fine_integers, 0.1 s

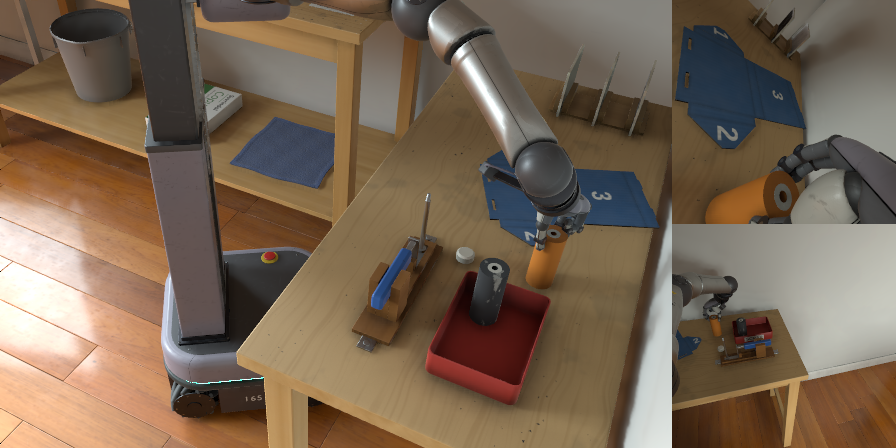R 480 -525 92, 0 0 -100, 87 50 0, 33, tips 13 15 104, 20 59 105, 5 61 105, -9 34 52. Base. Camera 37 -1233 773, 12 74 -66, 99 -13 3
47956,-52477,9155,-15722,-27187,5,3292,1290,1455,10424,2026,5949,10512,489,6066,10505,-855,3388,5214,0,0,0

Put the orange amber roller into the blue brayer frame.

47885,-52371,9930,-15725,-27195,0,1799,1460,3537,9927,1892,4870,10285,486,4876,10111,-855,3389,5074,1,0,1
